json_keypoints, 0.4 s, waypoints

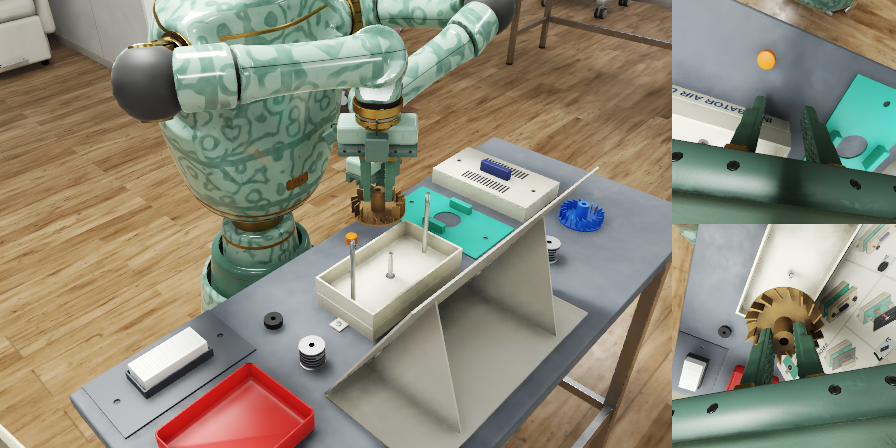R 488 -123 1024, 0 2 -100, 77 64 1, 21. L 367 5 878, 1 -1 -100, -12 99 -1, 38. Base. Camera 1017 -725 1536, -59 57 -58, 71 70 -3
{"right": {"points": [487.8, -124.8, 1143.6, 472.5, -135.9, 1023.4, 504.0, -110.0, 1023.9]}, "left": {"points": [365.9, 6.0, 998.4, 363.7, 33.4, 878.0, 370.6, -23.8, 878.7]}, "base": [0.0, 0.0, 0.000]}

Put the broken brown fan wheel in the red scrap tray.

{"right": {"points": [507.6, -268.6, 1109.8, 499.9, -273.9, 989.7, 515.4, -261.2, 989.8]}, "left": {"points": [461.3, 125.1, 1008.7, 451.9, 149.6, 888.5, 472.6, 99.1, 889.0]}}
